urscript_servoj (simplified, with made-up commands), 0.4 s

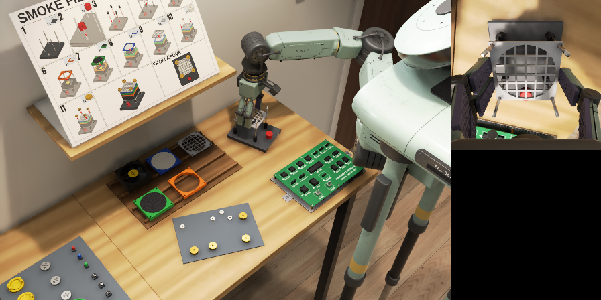R joints 52 98 -78 118 -78 96 -133, 640 58 86, 1 0 -100, 36 -93 0, 79. Torso joints 609. Base. Camera -254 884 1164, 54 -44 -71, -62 -78 1
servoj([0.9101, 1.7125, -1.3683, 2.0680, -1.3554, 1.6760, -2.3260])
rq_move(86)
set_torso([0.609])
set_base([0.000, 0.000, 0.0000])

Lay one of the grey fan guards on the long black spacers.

servoj([0.9141, 1.6702, -1.4385, 2.0918, -1.4232, 1.6323, -2.3204])
rq_move(104)
